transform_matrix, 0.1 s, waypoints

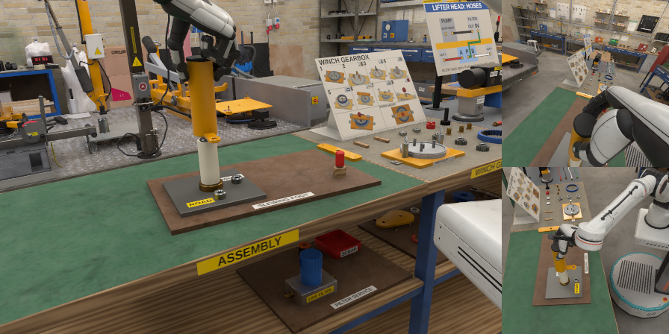R 514 553 299, 40 15 -90, 38 -92 2, 47, tips 21 31 177, 33 99 178, 9 100 178, -15 61 80, -31 59 72. Camera -361 513 386, 94 -6 -34, -8 -100 -5
matrix: 0.832 0.384 0.400 0.514 0.355 -0.923 0.147 0.553 0.426 0.020 -0.905 0.299; gripper: 0.047; thumb: 0.021 0.031 0.177; index: 0.033 0.099 0.178; middle: 0.009 0.100 0.178; ring: -0.015 0.061 0.080; little: -0.031 0.059 0.072

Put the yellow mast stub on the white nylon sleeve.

matrix: 0.833 0.381 0.403 0.509 0.348 -0.925 0.154 0.551 0.431 0.012 -0.902 0.298; gripper: 0.034; thumb: 0.026 0.060 0.169; index: 0.032 0.085 0.174; middle: 0.009 0.085 0.173; little: -0.030 0.059 0.072
